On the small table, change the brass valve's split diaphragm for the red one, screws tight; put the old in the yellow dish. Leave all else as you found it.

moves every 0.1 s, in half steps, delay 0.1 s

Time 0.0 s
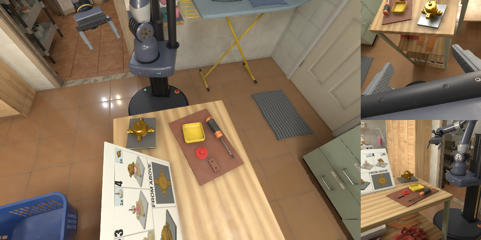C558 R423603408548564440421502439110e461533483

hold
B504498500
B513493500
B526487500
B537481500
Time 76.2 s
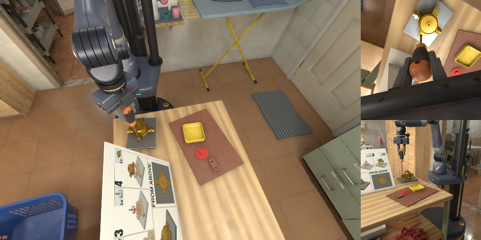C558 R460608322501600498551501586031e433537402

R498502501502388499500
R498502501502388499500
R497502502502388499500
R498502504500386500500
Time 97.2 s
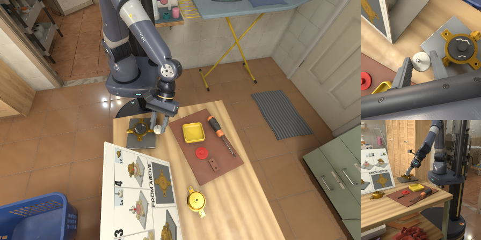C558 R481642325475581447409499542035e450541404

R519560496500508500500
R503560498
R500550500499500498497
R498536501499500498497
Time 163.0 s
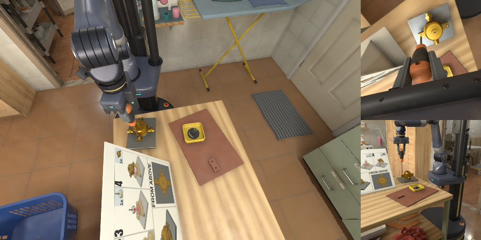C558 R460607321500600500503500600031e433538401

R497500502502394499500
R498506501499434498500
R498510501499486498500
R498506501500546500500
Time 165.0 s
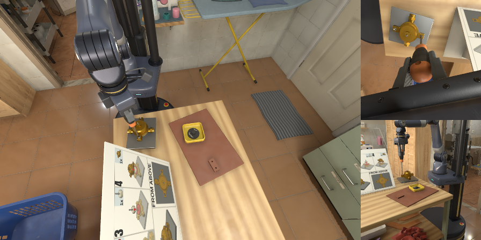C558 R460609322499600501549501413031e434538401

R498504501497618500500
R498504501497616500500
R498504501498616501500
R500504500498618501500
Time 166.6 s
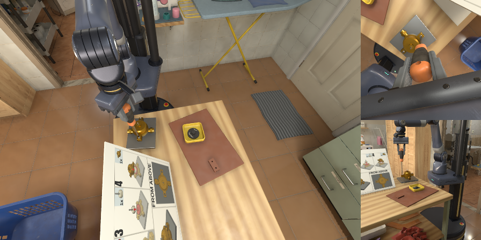C558 R460607322499600500473500404031e433538401

R497498502502386499500
R498500501499388498500
R498498501499386498500
R498498501500386500500
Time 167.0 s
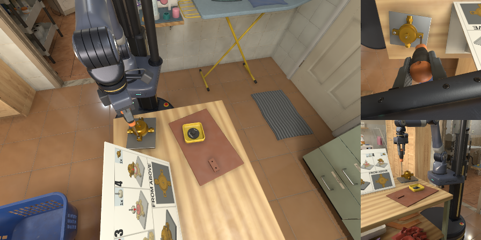C558 R460608322499600500557500418031e433538401

R498498501500386500500
R498498501502386499500
R498498501502386499500
R498500501500386500500
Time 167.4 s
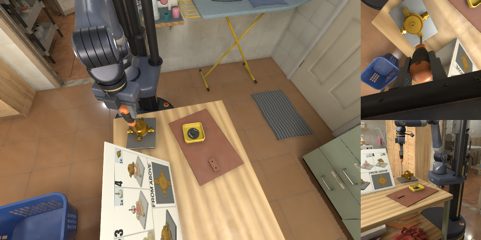C558 R460607321500600500600500490031e433537401

R500500503500386500500
R500498503500386500500
R498498501499386498500
R498498501500386497500
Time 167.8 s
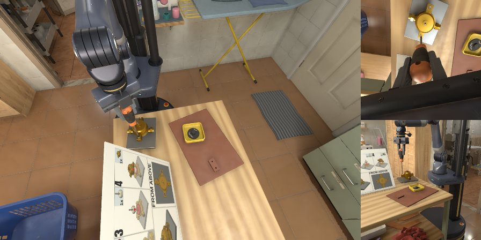C558 R460607322500600499571501570031e433537401

R497498502500386500500
R498500501500386500500
R498498501500386500500
R498498501500388500500
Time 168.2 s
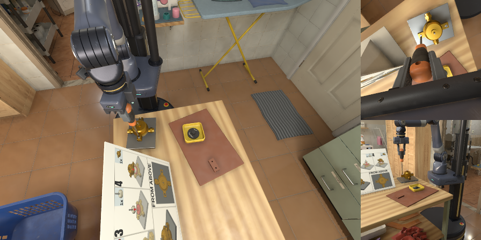C558 R460607322501600500502500600031e433537401

R497500502499394498500
R500506503499434498500
R498510501500486500500
R498508501500546500500
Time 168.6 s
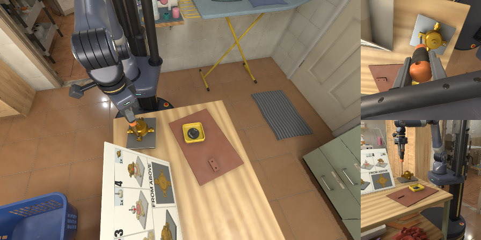C558 R460608322501600500436500577031e433538401

R498504501500592500500
R498504501500612500500
R498504501500618500500
R498504501500618500500
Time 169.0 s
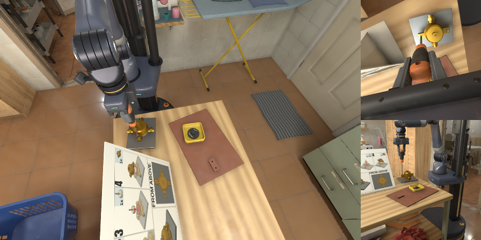C558 R460609322501600500498501600031e433538401

R498504501500618500500
R498504501500616500500
R498504501500616500500
R500504500500618500500
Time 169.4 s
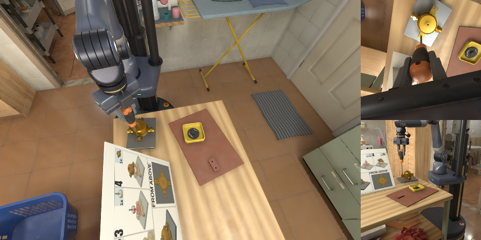C558 R460609322500600499576501565031e433537401

R500504500500618500500
R498504501500618500500
R498504501497616500500
R498504501497616500500
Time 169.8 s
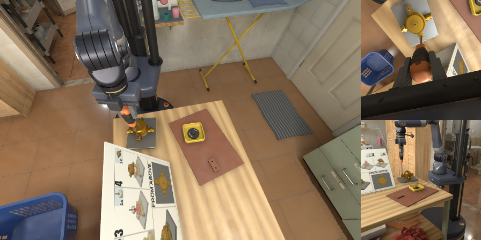C558 R460609322499600500598501482031e433538401

R500504500500616500500
R500504500500618500500
R498504501498616501500
R498504501497618500500
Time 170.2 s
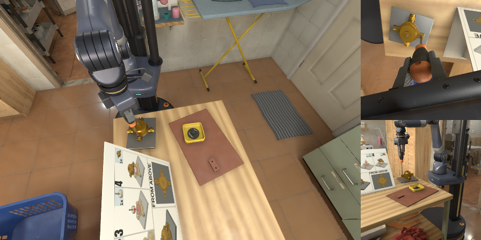C558 R460609322499600501549501413031e434538401

R498504501497618500500
R500504500498618501500
R500504500498616501500
R498504501498616501500
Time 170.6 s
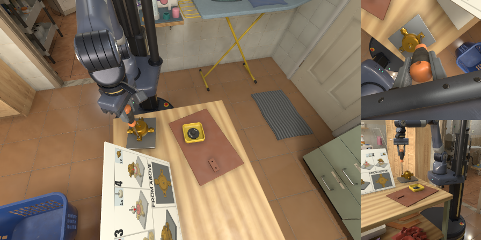C558 R460609322499600501474501403031e434538400

R498504501498608501500
R498504501500568500500
R497502500500526500500
hold
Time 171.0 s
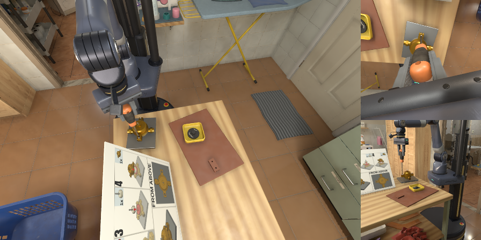C558 R460609322500600501417500444031e433538400

hold
R498496501498494501500
R498490501499482498500
R498488501499448498500
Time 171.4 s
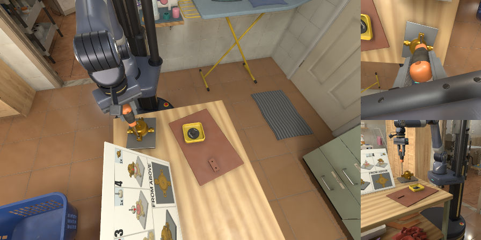C558 R460609322499600501418500443031e434538400

R498494501500414500500
R498498501500398500500
R498498501500394500500
R497498502499394498500
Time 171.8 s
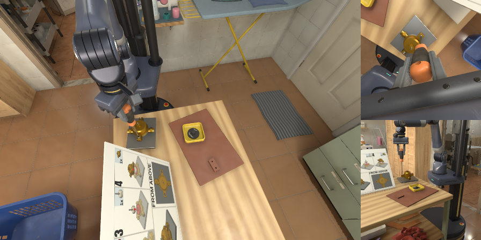C558 R460608322499600501459500409031e433538401

R498498501502394499500
R498498501502396499500
R498500501500396500500
R497498502499394498500
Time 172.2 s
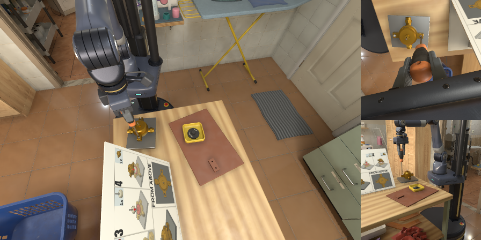C558 R460608321499600500547501412031e433538401

R500498503502394499500
R498498501500394500500
R498500501500394500500
R498498501500394500500
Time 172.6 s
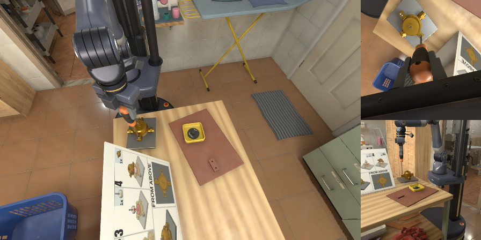C558 R460608322499600499596500472031e433538401

R498498501502394499500
R498498501502394499500
R498500501499400498500
R498506501499440498500
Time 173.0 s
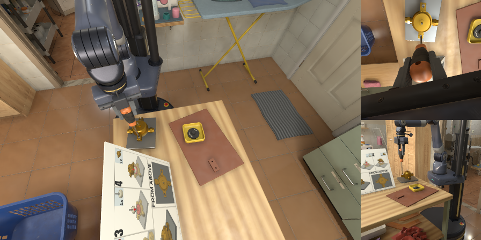C558 R460608321500600500587500550031e433538401

R498510504500486500500
R500508503500540500500
R501504502500580500500
R500504500500598500500
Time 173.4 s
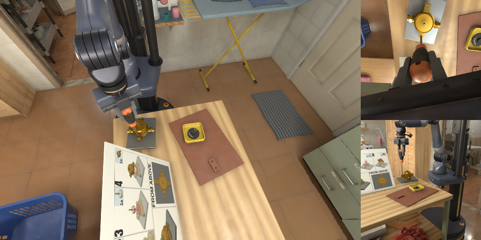C558 R460609322500600499584501554031e433537401

R498502501499602498500
R498502501499602498500
R498502501500602500500
R500502500500600500500
